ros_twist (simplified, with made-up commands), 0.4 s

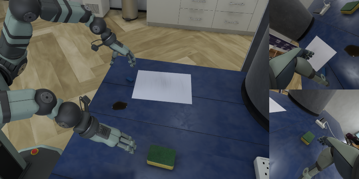R 583 8 119, 1 20 -98, 100 0 1, 81, tips 12 -26 93, 18 105 93, 3 108 92, -11 108 90. L 492 395 138, -3 -3 -100, -99 -13 3, 81, tips 13 10 103, 18 -89 104, 3 -89 105, -11 -90 102. Camera 760 -351 726, -20 70 -69, 97 25 -2

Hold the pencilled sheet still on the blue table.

right_twist: {linear: {x: 0.199, y: 0.063, z: -0.019}, angular: {x: 0.60, y: -0.06, z: 0.00}}
right_gripper: {position: 0.081}
right_thumb: {thumb_x: 0.000, thumb_y: 0.003, thumb_z: 0.003}
right_index: {index_x: 0.000, index_y: 0.000, index_z: 0.000}
right_middle: {middle_x: 0.000, middle_y: -0.003, middle_z: 0.004}
right_ring: {ring_x: 0.000, ring_y: 0.000, ring_z: 0.000}
left_twist: {linear: {x: 0.181, y: 0.080, z: -0.079}, angular: {x: -0.07, y: 0.04, z: 0.37}}
left_gripper: {position: 0.081}
left_thumb: {thumb_x: 0.000, thumb_y: 0.000, thumb_z: 0.000}
left_index: {index_x: 0.000, index_y: 0.000, index_z: 0.000}
left_middle: {middle_x: 0.000, middle_y: 0.000, middle_z: 0.000}
left_ring: {ring_x: 0.000, ring_y: 0.000, ring_z: 0.000}
